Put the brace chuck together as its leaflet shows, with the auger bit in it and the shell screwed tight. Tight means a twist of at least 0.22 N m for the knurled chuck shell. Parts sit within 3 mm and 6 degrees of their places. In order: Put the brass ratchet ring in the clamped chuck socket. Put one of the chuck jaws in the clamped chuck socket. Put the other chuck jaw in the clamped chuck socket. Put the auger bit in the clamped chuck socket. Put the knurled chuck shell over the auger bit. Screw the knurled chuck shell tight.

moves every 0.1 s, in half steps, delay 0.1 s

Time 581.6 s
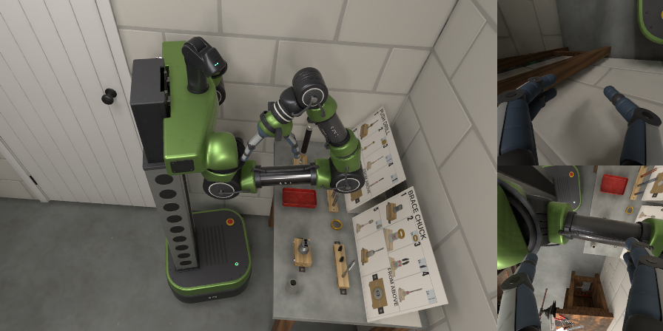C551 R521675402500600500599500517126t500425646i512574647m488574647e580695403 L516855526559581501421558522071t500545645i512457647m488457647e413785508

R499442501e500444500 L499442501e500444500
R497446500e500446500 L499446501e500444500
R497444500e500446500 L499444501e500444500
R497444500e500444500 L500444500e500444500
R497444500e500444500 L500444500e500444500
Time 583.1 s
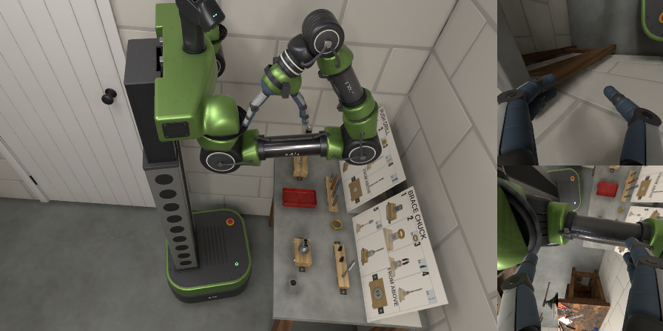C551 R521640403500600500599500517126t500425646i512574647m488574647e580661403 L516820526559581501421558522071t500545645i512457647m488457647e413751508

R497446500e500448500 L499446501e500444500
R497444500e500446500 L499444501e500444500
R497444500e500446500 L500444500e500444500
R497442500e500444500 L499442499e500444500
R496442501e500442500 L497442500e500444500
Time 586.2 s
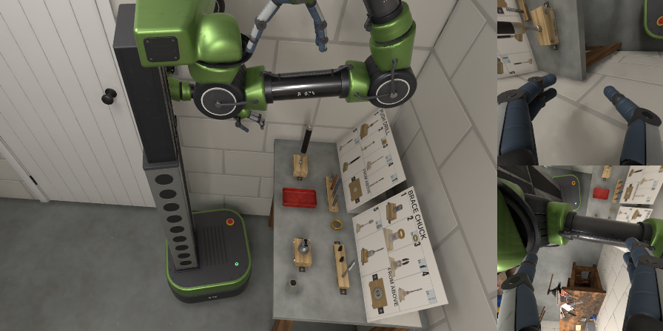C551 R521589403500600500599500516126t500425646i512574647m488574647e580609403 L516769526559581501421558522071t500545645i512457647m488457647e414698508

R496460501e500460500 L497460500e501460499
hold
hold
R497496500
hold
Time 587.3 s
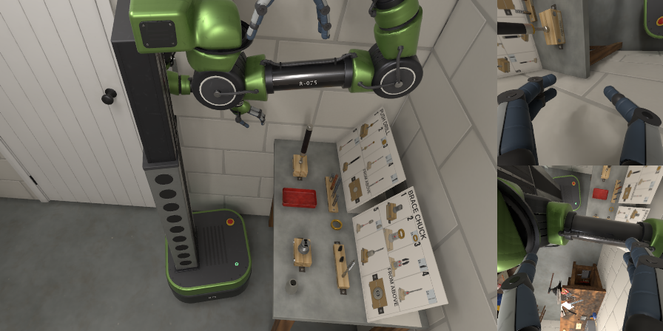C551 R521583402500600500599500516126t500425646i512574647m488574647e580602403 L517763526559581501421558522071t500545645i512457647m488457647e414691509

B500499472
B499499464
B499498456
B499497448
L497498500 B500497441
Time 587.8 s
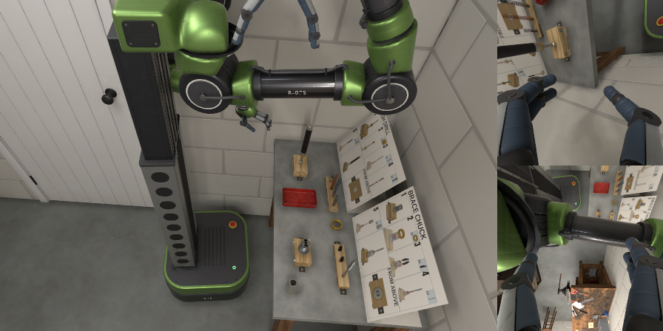C551 R513583394500600500600500504126t500425646i512574647m488574647e573602389 L524763517559581493425558532071t500545645i512457647m488457647e419691512

B499497435
B499497429
B499496424
B500496420
B499496417
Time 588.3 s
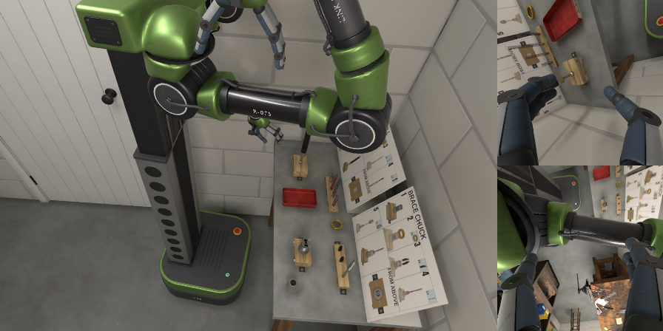C551 R495583381500600500598500479126t500425646i512574647m488574647e553602362 L536763497555581479435558549071t500545645i512457647m488457647e432691518

B499496415
B499496413
B499496413
B498496413
B499496415
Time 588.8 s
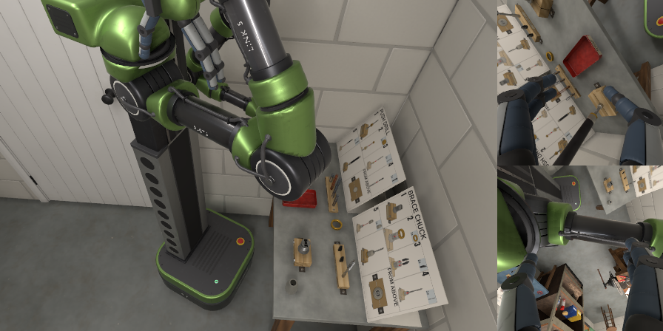C551 R469583371500600500587500450126t500425646i512574647m488574647e518602336 L544763469546581463453558567071t500545645i512457647m488457647e451691521

B499496416
B499496419
B499496423
B499497428
B499497434
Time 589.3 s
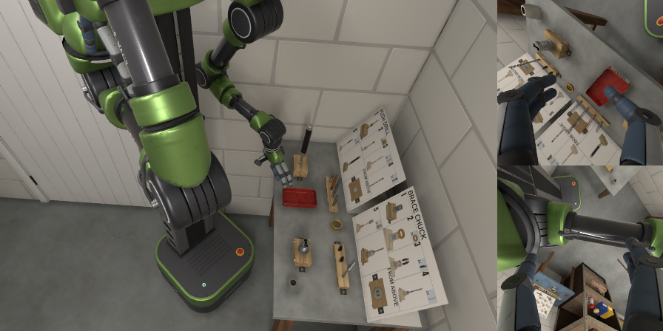C551 R442583369500600500569500427126t500425646i512574647m488574647e479602322 L542763442534581451474558578071t500545645i512457647m488457647e469691518

B499497440
B500497447
B500498453
B500498461
B499499469
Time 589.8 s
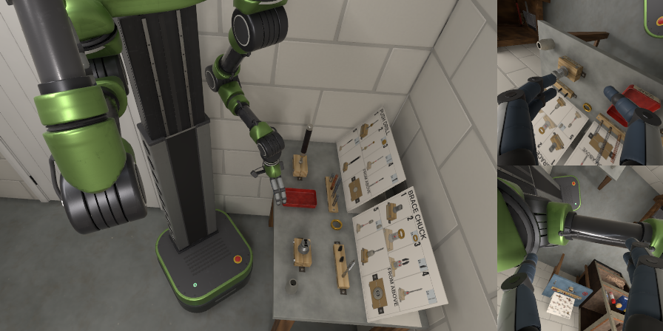C551 R425583373500600500553500415126t500425646i512574647m488574647e450602319 L537763424524581446490558581071t500545645i512457647m488457647e481691513

B499499479
B500499487
hold
hold
hold
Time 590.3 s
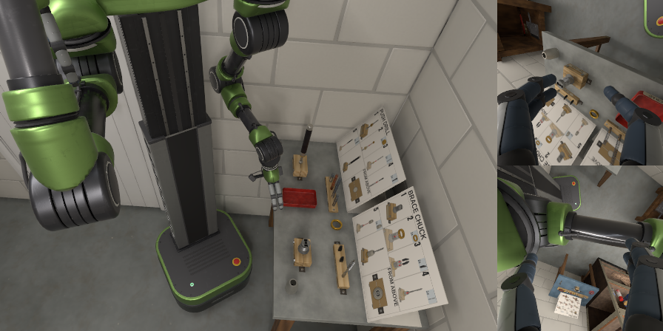C551 R420583374500600500548500412126t500425646i512574647m488574647e440602319 L535763419521581444495558582071t500545645i512457647m488457647e485691511

hold
hold
hold
hold
hold
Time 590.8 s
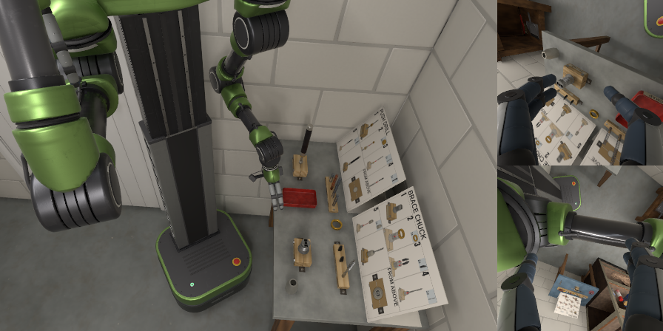C551 R420583374500600500548500412126t500425646i512574647m488574647e440602319 L535763419521581444494558582071t500545645i512457647m488457647e484691511

hold
L521508499509508495500
L547516497517516489500
L579528494530526485500
L604536490537532484500
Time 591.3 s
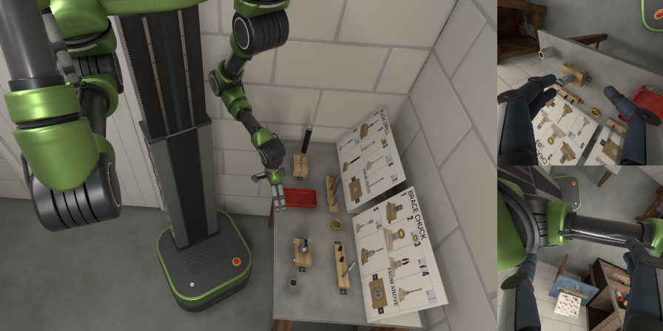C551 R420583374500600500548500412126t500425646i512574647m488574647e440602319 L539764419520583448501553585071t500545645i512457647m488457647e484692508

L625542490543540484500
L638546491546544487500
L644546499546546490500
L647546502543548496500
L648544506540550498500
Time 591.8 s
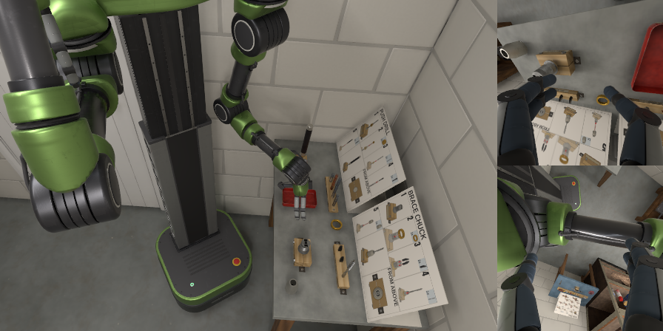C551 R420583374500600500548500412126t500425646i512574647m488574647e440602319 L562773417517592466527529592071t500545645i512457647m488457647e491704484

L650544507535552502500
L648544509535556505500
L644546510534558507500
L624544509531558509500
L599542509527552508500
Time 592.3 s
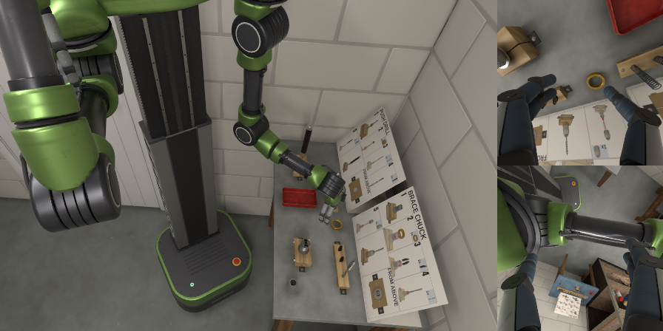C551 R420583374500600500548500412126t500425646i512574647m488574647e440602319 L594783419504599488562507578071t500545645i512457647m488457647e509709463

L561542506520538506500
L530540502511522503500
L508530503
hold
hold
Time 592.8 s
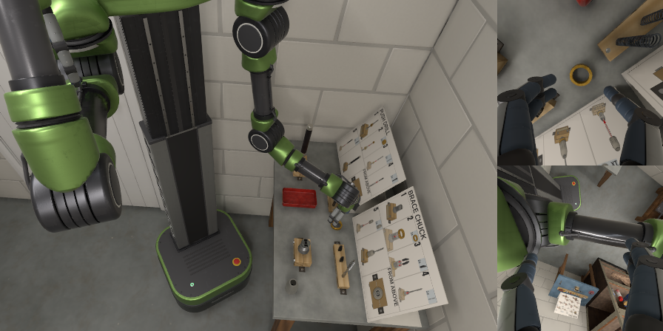C551 R420583374500600500548500412126t500425646i512574647m488574647e440602319 L604791421498600499577502564071t500545645i512457647m488457647e522708455

hold
hold
hold
hold
hold
hold
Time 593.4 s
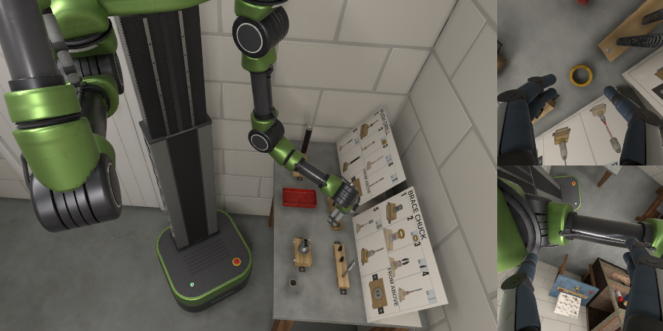C551 R420583374500600500548500412126t500425646i512574647m488574647e440602319 L604791421499600499577502564071t500545645i512457647m488457647e522708454

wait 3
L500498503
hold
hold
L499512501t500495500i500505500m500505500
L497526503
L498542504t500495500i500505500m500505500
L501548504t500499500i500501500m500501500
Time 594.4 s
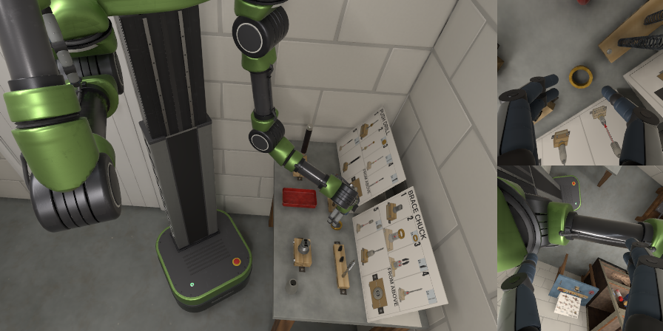C551 R420583374500600500548500412126t500425646i512574647m488574647e440602319 L604793421498600499577502564064t500541645i512460647m488460647e523708454

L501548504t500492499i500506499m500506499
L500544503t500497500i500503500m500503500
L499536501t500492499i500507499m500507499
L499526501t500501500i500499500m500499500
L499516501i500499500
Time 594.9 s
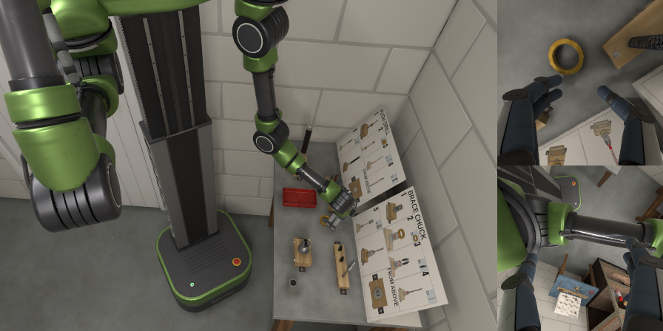C551 R420583374500600500548500412126t500425646i512574647m488574647e440602319 L604803421498600499577502564050t500534645i512467646m488467646e526707452

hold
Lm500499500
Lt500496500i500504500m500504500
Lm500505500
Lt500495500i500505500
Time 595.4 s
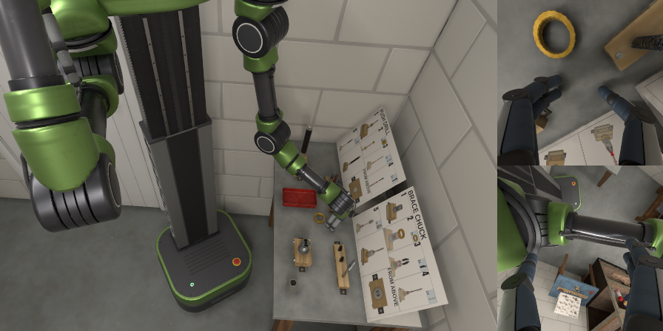C551 R420583374500600500548500412126t500425646i512574647m488574647e440602319 L604805421498600499577502564051t500535645i512467646m488466646e527707451

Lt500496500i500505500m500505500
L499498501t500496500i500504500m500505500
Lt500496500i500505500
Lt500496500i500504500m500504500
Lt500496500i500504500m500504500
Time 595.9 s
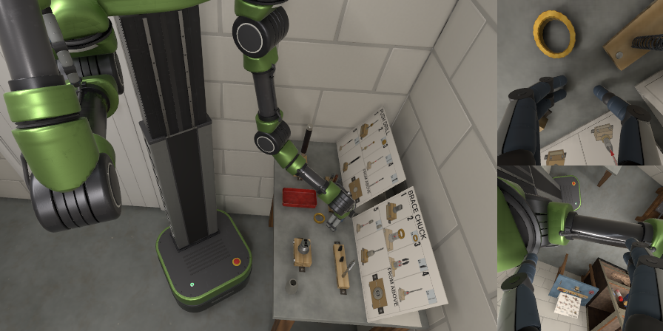C551 R420583374500600500548500412126t500425646i512574647m488574647e440602319 L604804421499600499577502564038t500528645i512473646m488473646e527707451

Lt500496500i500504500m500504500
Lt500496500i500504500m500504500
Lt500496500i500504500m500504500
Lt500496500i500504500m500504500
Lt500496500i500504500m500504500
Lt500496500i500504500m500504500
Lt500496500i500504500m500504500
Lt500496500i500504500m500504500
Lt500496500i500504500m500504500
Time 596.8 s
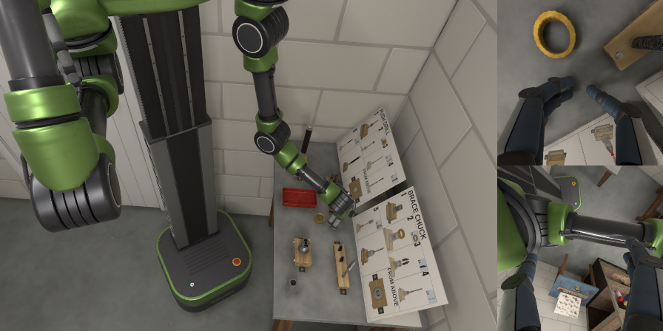C551 R420583374500600500548500412126t500425646i512574647m488574647e440602319 L604804421498600499577502564016t500517645i512484646m488484646e527707451

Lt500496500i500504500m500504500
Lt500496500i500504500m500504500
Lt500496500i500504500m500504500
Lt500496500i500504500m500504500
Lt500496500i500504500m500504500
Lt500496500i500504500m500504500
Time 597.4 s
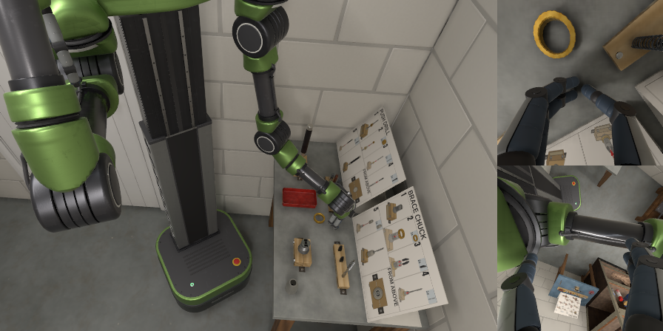C551 R420583374500600500548500412126t500425646i512574647m488574647e440602319 L604804421498600499577502564003t500510645i512491646m488490646e527707451

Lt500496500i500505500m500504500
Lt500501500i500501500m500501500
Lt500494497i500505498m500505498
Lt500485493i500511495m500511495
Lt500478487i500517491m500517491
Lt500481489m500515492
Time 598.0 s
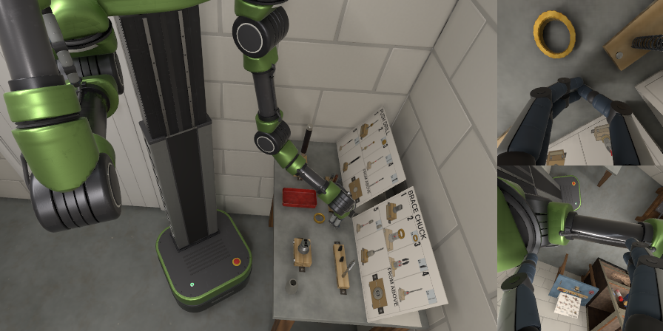C551 R420583374500600500548500412126t500425646i512574647m488574647e440602319 L604804421498600499577502564000t500504643i512496646m488496645e527707451

Lt500489494i500510495m500510496
Lt500496498i500504498m500504498
L499488501500502500500t500501499i500500499m500500499
L496468501500506500500t500518503i500484502m500484502
L486450505500520500500t500532504i500466503m500466503
L468444513499538501500t500535503i500462502m500462502
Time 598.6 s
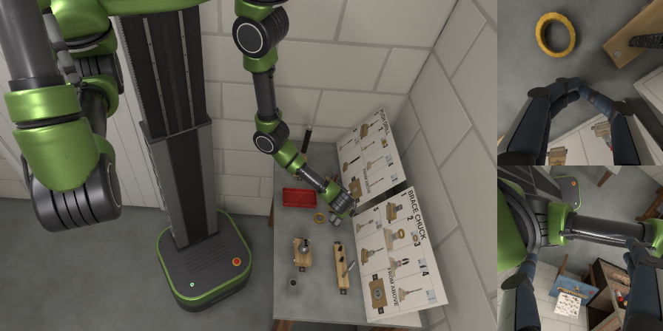C551 R420583374500600500548500412126t500425646i512574647m488574647e440602319 L604803421499600499578502563000t500506643i512494645m488493645e526707452

L451446521499556501500t500528500i500474500m500474500
L435454531499568501500i500487499m500487499
L431462532500570500500i500495499m500495499
L434470532499568499500t500502500
L447480525499558499500
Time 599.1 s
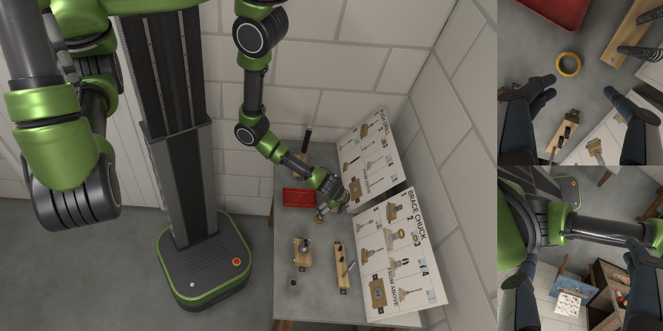C551 R420583374500600500548500412126t500425646i512574647m488574647e440602319 L595793425497600499595503531071t500545646i512457647m488457647e510709462

L463490519500546497500
L477498511500530497500
hold
L496500504500508500500
hold
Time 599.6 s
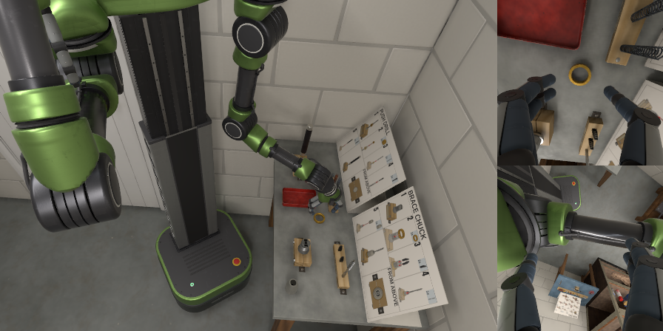C551 R420583374500600500548500412126t500425646i512574647m488574647e440602319 L587791428499600500600501501072t500545646i512456647m488456647e499708468

hold
hold
hold
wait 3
L499514501t500495500i500504500m500505500
L499530501
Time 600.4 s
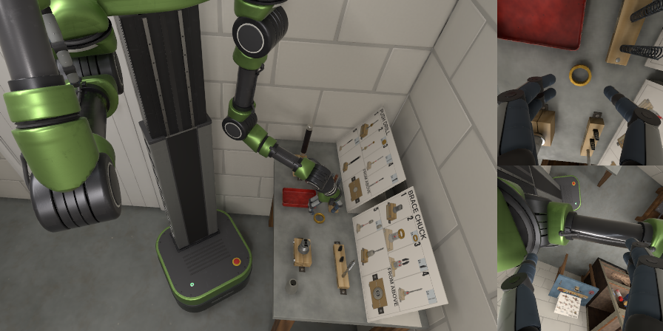C551 R420583374500600500548500412126t500425646i512574647m488574647e440602319 L587791428498600500600502500072t500545646i512456647m488456647e499708468

L499546501t500495500i500505500m500505500
L500552503t500495500i500505500m500505500
L500552503t500499500i500501500m500501500
L500546503t500492499i500506499m500506499
L499538501t500499500i500502500m500502500
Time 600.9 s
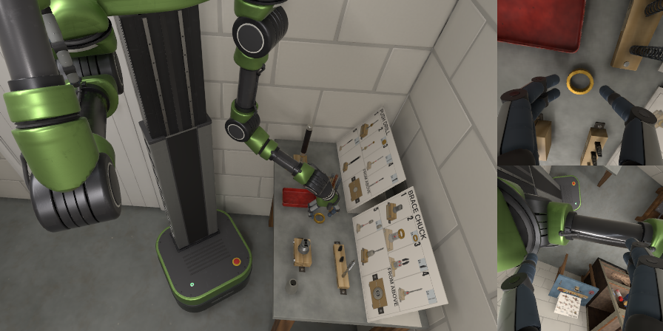C551 R420583374500600500548500412126t500425646i512574647m488574647e440602319 L587800428498600500600502500059t500538646i512462647m488462647e501708467

L499528501t500493499i500506499m500506499
L499516501t500502500i500499500m500499500
Li500499500m500499500
hold
Lt500495500i500504500m500504500
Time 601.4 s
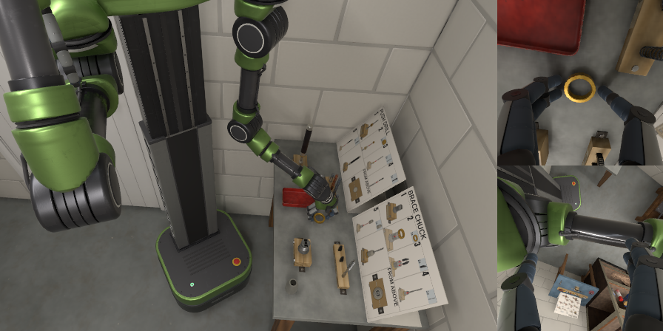C551 R420583374500600500548500412126t500425646i512574647m488574647e440602319 L587805428498600500600502500054t500536645i512465646m488465646e504708466

Lt500495500i500505500
Lt500495500i500505500m500505500
Lt500495500i500505500m500505500
Lt500495500i500505500m500504500
Lt500501500i500505500m500500501
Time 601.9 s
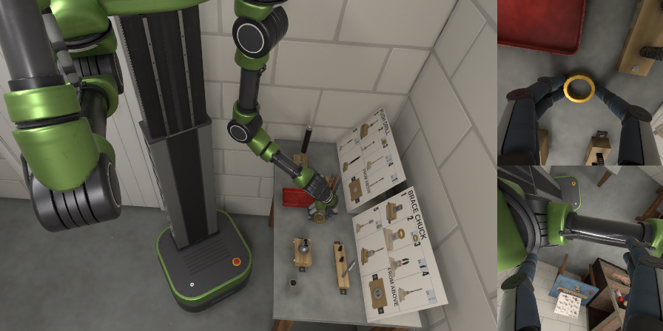C551 R420583374500600500548500412126t500425646i512574647m488574647e440602319 L587805428498600500600502500044t500531645i512470647m488470646e504708466

Lt500495499i500503500m500503500
Lt500485495i500510497m500512497
Lt500475491i500517495m500519495
Lt500473490i500520494m500521494
Li500521493m500522493
Li500522493
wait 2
L499474499
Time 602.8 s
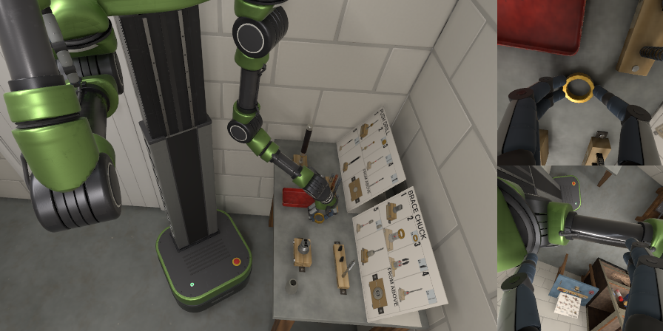C551 R420583374500600500548500412126t500425646i512574647m488574647e440602319 L587805428498600500600502500039t500527644i512472646m488471646e504708466

L495450494
L485422475500502500500
L472408452500506500500
L457398428499512501500
L446394411499516501500
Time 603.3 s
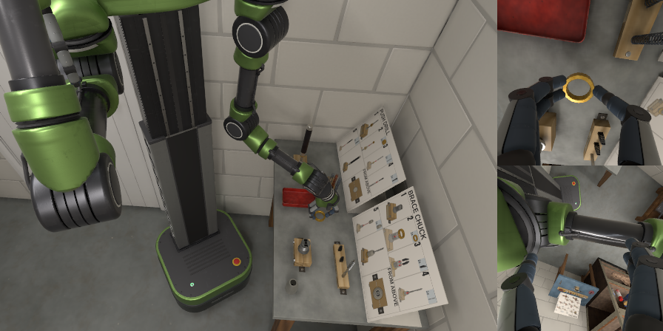C551 R420583374500600500548500412126t500425646i512574647m488574647e440602319 L585795425498600500600502499039t500527644i512472646m488471646e500708468

L441396399499518501500
L435400393500520500500
L433410388500520500500
L431426386499520501500
L435462393499516501500
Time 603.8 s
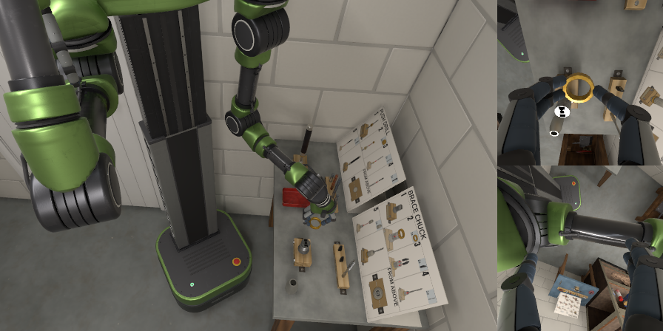C551 R420583374500600500548500412126t500425646i512574647m488574647e440602319 L573773403499600501599501486039t500527644i512472646m488471646e502708473

L443500408499514501500
L460530437
L478542465499506501500
L492532488
L497518497
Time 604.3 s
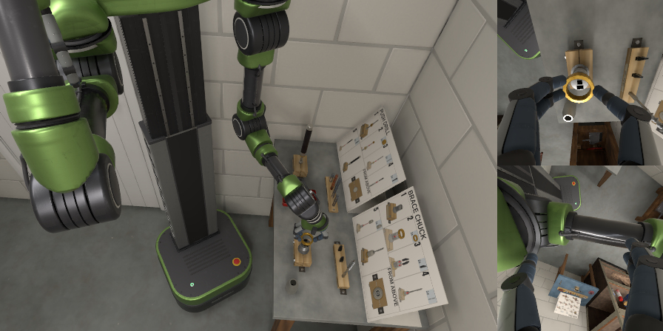C551 R420583374500600500548500412126t500425646i512574647m488574647e440602319 L564774388499600500598502478039t500527644i512472646m488471646e507708468

hold
hold
hold
hold
hold
hold
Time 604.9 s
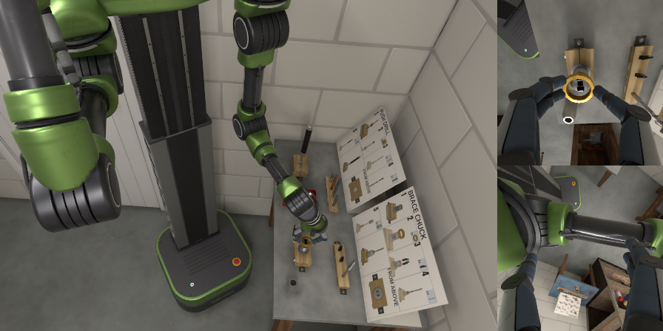C551 R420583374500600500548500412126t500425646i512574647m488574647e440602319 L564776387498600500597502478039t500527644i512472646m488471646e508709468

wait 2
L501502501504500502500
L503504500508500500500
L503508500
L503510500506500500500
L500512503
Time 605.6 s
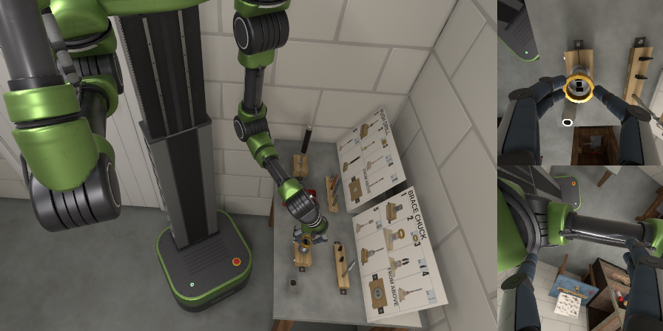C551 R420583374500600500548500412126t500425646i512574647m488574647e440602319 L564777387498600503597503478039t500527644i512472646m488471646e509709466

L500512503
L500512503
L499512501
L500512500t500476492
L500512500
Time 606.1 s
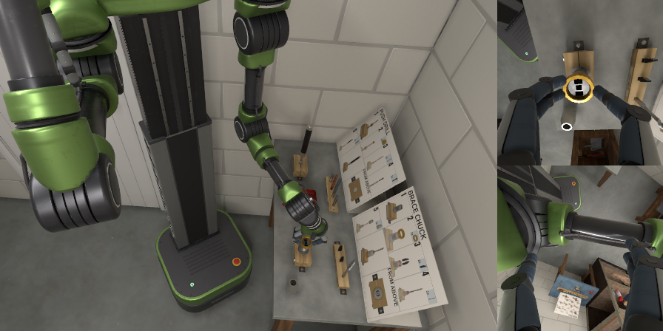C551 R420583374500600500548500412126t500425646i512574647m488574647e440602319 L564780387498600504597503478039t500527644i512472646m488471646e509709465

L500512500
L500512503
L500514503
L500514503
L500512503
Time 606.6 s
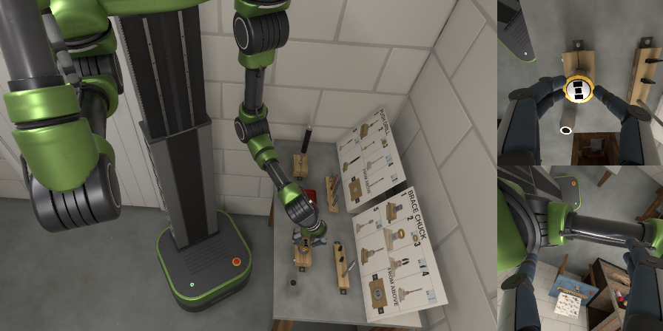C551 R420583374500600500548500412126t500425646i512574647m488574647e440602319 L564783387498600504597503478039t500527644i512472646m488471646e509709464

L499512501
L499512501
L499514501
L500512503
L500514503
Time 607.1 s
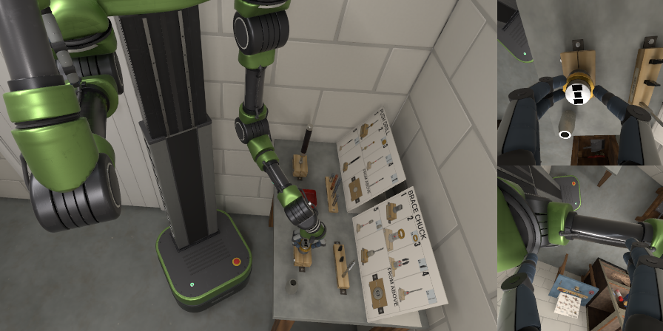C551 R420583374500600500548500412126t500425646i512574647m488574647e440602319 L564786387498600504597503478039t500527644i512472646m488471646e510709464

L500512503
L499512501
L500512500
L499514501
L500514503
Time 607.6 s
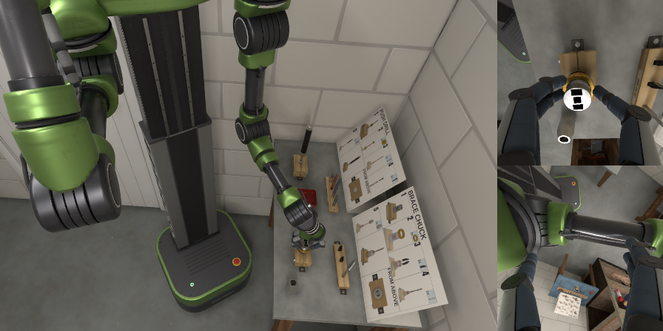C551 R420583374500600500548500412126t500425646i512574647m488574647e440602319 L564788387498600504597503478039t500527644i512472646m488471646e510709463

L500512503
L501512501
L500512500
hold
hold
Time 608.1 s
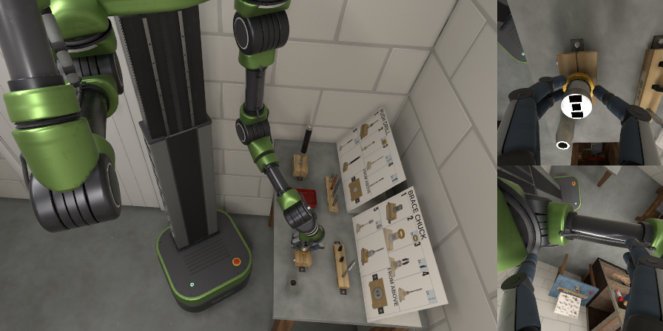C551 R420583374500600500548500412126t500425646i512574647m488574647e440602319 L564791387498600504597503478039t500527644i512472646m488471646e511709462

hold
Lt500482495i500517495m500516496
Lt500494499i500506499m500506499
Lt500501500i500499500m500499500
Lt500502500i500498500m500498500
L500502503t500503500i500497500m500497500
Lt500503500i500496500m500496500
Lt500507500i500493500m500494500
hold
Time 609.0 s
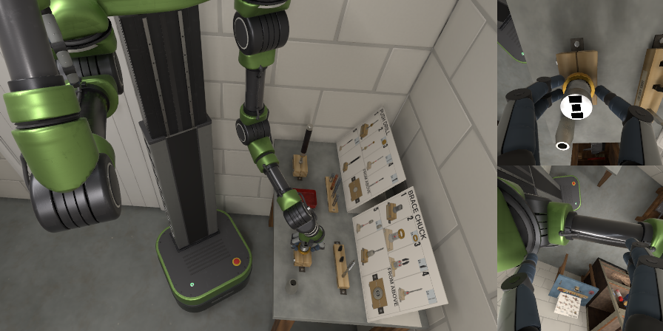C551 R420583374500600500548500412126t500425646i512574647m488574647e440602319 L564792387498600504597503478046t500531645i512468647m488468646e511709462

Lt500505501
hold
hold
hold
L500476500
L499452501
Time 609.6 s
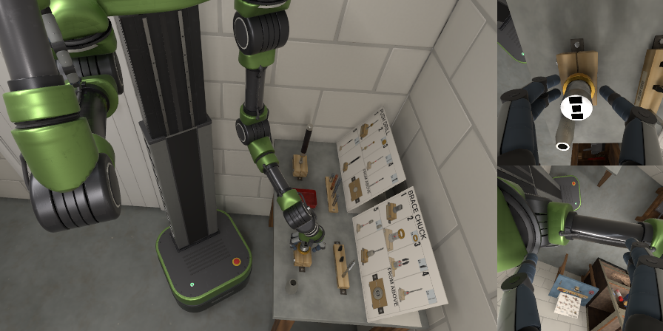C551 R420583374500600500548500412126t500425646i512574647m488574647e440602319 L564792387498600504597503478058t500538646i512463647m488463646e511709462

L499426501
L503416503499498501500t500496500i500504500m500504500
L520418503496486507500t500488500i500512500m500512500
L547430506493468513500t500488500i500512500m500512500
L588462506491450517500i500508500m500507500
